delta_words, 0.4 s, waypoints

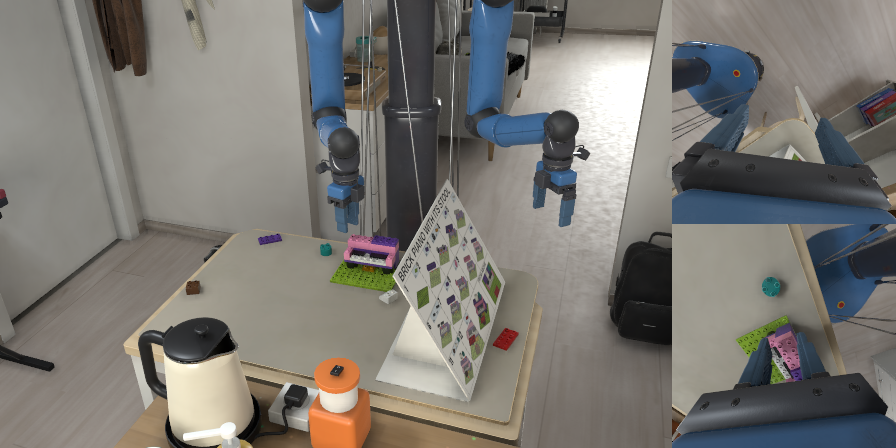R -15 821 1464, 0 100 0, 59 0 80, 37. L 487 787 1413, 0 100 0, 34 0 -94, 94. Base. Camera 938, -3 49 87, 100 6 0

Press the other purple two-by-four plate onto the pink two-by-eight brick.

R right 0 tipaway 0 L away 1 B500500386
